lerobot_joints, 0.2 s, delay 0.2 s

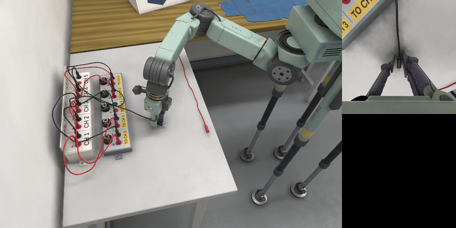R joints 39 103 -81 102 -80 96 96, 717 108 21, 7 -4 -100, -53 -85 0, 20. Torso joints 570. Base. Camera 728 667 772, -7 -61 -79, -99 12 0
{"j1.pos": 38.9, "j2.pos": 103.2, "j3.pos": -80.7, "j4.pos": 102.2, "j5.pos": -79.6, "j6.pos": 96.5, "j7.pos": 96.5, "grip.pos": 17, "t1.pos": 569.8, "forward.pos": 0.0, "left.pos": 0.0, "turn_left.pos": 0.0}

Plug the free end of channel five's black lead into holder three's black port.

{"j1.pos": 38.9, "j2.pos": 103.2, "j3.pos": -80.7, "j4.pos": 102.1, "j5.pos": -79.6, "j6.pos": 96.5, "j7.pos": 96.5, "grip.pos": 7, "t1.pos": 569.8, "forward.pos": 0.0, "left.pos": 0.1, "turn_left.pos": 0.0}
